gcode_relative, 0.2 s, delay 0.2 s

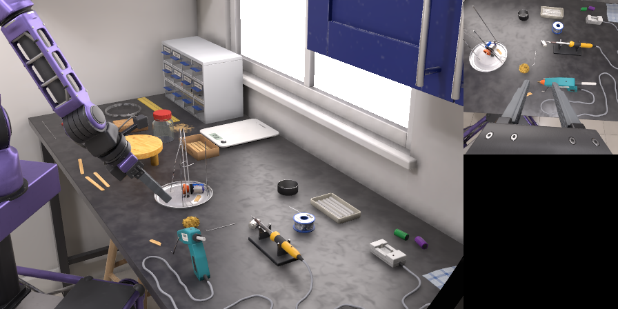R 430 36 153, 43 44 -79, 70 -71 -1, 47. Camera 963 -1132 792, -27 88 -40, 96 29 -2

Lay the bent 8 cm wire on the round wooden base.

G91 G1 X22.0 Y27.3 Z-21.4
